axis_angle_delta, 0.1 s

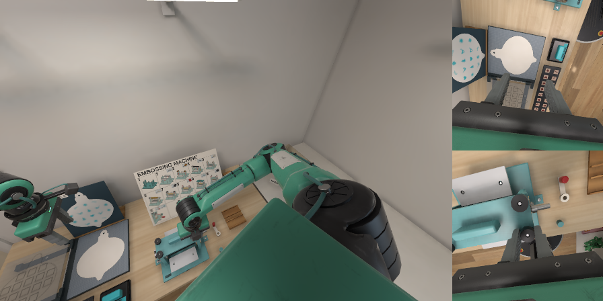R 392 -152 136, 0 0 -100, -34 -94 0, 23. L 608 158 333, 0 0 -100, -95 31 0, 59. Base. Camera 118 -59 843, 54 -52 -66, -69 -73 0

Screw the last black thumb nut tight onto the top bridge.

right position: 0.0 0.0 0.0; rotation: 0.00 0.00 -1.00 28.5; gripper: 0.0
left position: 0.0 0.0 0.0
base: 0.0 0.0 0.0
